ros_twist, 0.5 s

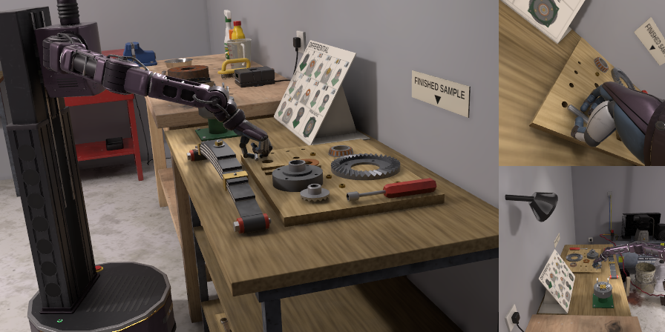R 662 -339 20, 0 0 -100, 100 9 0, 5, tips 14 27 90, 15 52 92, 6 37 62, -8 34 55, -18 32 48. Base. Camera 849 -1919 514, -13 94 -31, 99 11 -7

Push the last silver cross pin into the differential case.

twist: {linear: {x: 0.000, y: 0.000, z: -0.003}, angular: {x: 0.00, y: 0.00, z: 0.00}}
gripper: {position: 0.000}
thumb: {thumb_x: 0.000, thumb_y: 0.002, thumb_z: 0.000}
index: {index_x: 0.000, index_y: -0.008, index_z: 0.000}
middle: {middle_x: 0.000, middle_y: 0.000, middle_z: 0.000}
ring: {ring_x: 0.000, ring_y: 0.000, ring_z: 0.000}
little: {little_x: -0.001, little_y: 0.000, little_z: 0.004}
cmd_vel: {linear: {x: 0.000, y: 0.000}, angular: {z: 0.000}}
